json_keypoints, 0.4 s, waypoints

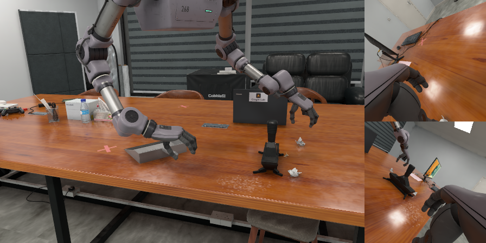R 92 -106 884, 26 33 -91, 66 63 42, 52, tips 15 13 124, 24 80 125, 5 80 125, -14 81 122, -35 81 109. L 279 503 883, -3 19 -98, -100 -5 2, 66, tips 15 -6 124, 24 -87 125, 5 -87 125, -11 -40 67, -27 -37 60. Base. Camera 724 -779 1257, -66 70 -27, 73 68 -4
{"right": {"points": [60.9, -145.8, 993.3, 68.1, -128.5, 869.4, 115.4, -83.2, 899.4], "thumb": [15.2, 13.3, 124.4], "index": [23.5, 80.3, 125.0], "middle": [5.0, 80.5, 125.1], "ring": [-13.8, 80.8, 121.8], "little": [-35.2, 81.2, 109.5]}, "left": {"points": [282.3, 480.2, 1000.4, 236.4, 501.3, 883.4, 322.1, 505.3, 881.9], "thumb": [15.2, -6.5, 124.4], "index": [24.2, -87.2, 125.1], "middle": [5.0, -87.3, 125.0], "ring": [-11.3, -40.2, 66.6], "little": [-27.0, -37.2, 59.6]}, "base": [0.0, 0.0, 0.000]}

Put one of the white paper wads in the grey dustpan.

{"right": {"points": [-45.5, -87.1, 981.8, -63.8, -68.7, 859.2, -39.0, -6.4, 886.2], "thumb": [15.4, 13.7, 124.4], "index": [23.3, 80.4, 125.0], "middle": [5.0, 80.4, 125.1], "ring": [-14.1, 80.6, 121.8], "little": [-34.9, 81.6, 109.3]}, "left": {"points": [218.0, 505.0, 958.9, 206.7, 560.5, 844.7, 285.3, 526.5, 852.8], "thumb": [15.3, -6.2, 124.4], "index": [24.1, -87.3, 124.9], "middle": [5.0, -87.5, 125.0], "ring": [-11.3, -40.3, 66.6], "little": [-27.2, -37.2, 59.7]}, "base": [0.1, -0.1, 0.000]}
